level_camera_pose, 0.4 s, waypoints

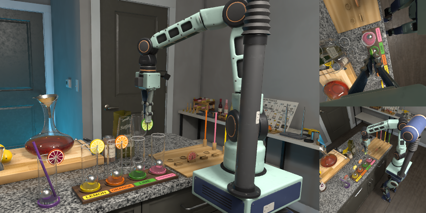R -46 220 1069, 0 100 1, 56 1 -83, 5. Base. Camera 1397, 0 16 99, 100 -2 0
R488555517500600501556501417005 B500500500

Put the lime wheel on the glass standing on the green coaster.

R486559516499600500556501417003
